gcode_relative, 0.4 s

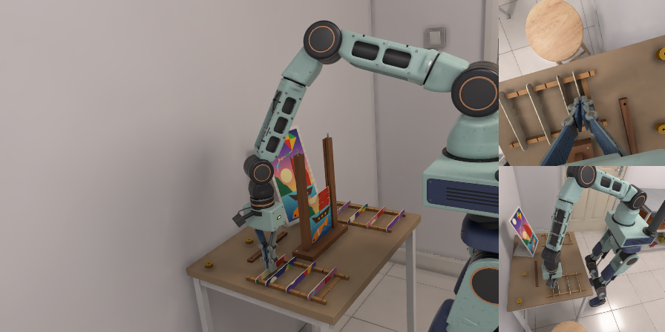R 497 219 28, 0 0 -100, 100 0 0, 1. Base. Camera -227 1105 703, 61 -72 -32, -78 -61 -12

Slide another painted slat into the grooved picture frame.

G91 G1 X-0.2 Y0.1 Z28.8 A0.0 B0.0 C0.0 S0.0
